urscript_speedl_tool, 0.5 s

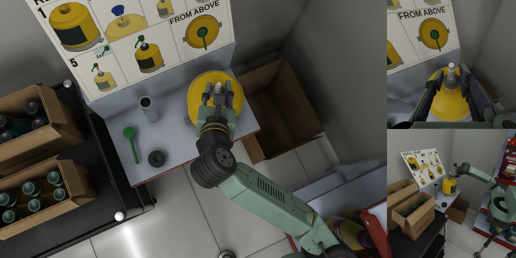R 64 779 255, 9 57 82, 99 0 -11, 34. Base. Camera 1005, 0 98 20, 100 0 0

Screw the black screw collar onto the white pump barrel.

speedl(in_tool([-0.028, -0.009, -0.063, 0.02, -0.03, -0.06]), a=5)
rq_move(183)
set_base([0.000, 0.000, 0.000])
